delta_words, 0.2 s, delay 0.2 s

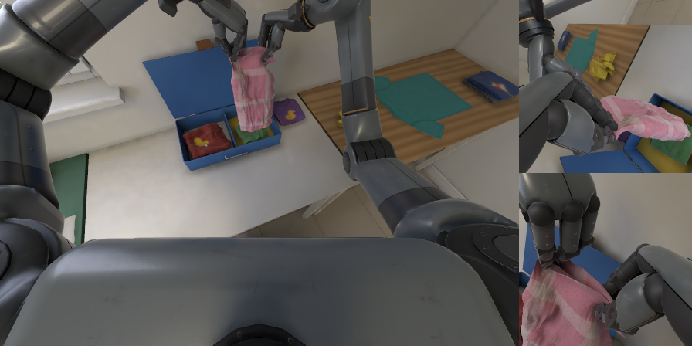R 12 297 543, -36 93 -1, -53 -20 82, 0, tips 17 39 123, 24 52 125, 6 51 124, -13 48 121. L -76 274 508, -10 96 26, -100 -9 -2, 0, tips 16 -43 123, 24 -53 126, 6 -47 124, -13 -47 121. Base. Head 0 63. Camera 671, 0 89 45, 100 0 0

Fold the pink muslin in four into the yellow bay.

R right 1 up 2 tipaway 0t504528487i498481491m500490495r500500500 L left 2 tipaway 0t506472486i498523489m500509495r500499500
